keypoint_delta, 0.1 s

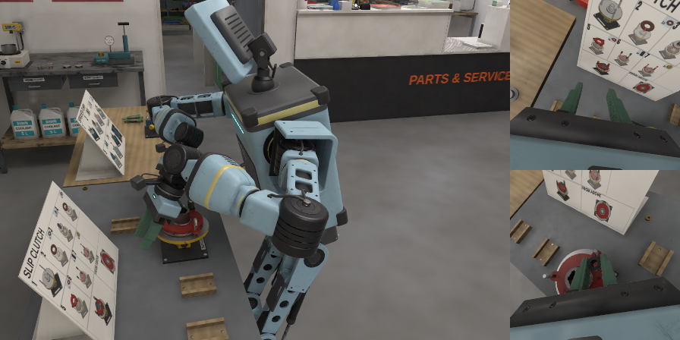R -265 681 1181, -33 78 -54, -86 0 52, 20. L -248 601 852, -47 86 -22, -43 0 90, 45. Base. Camera 855, 1 44 90, 100 -2 0

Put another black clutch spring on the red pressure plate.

R499500498496500503504500498 L500500500
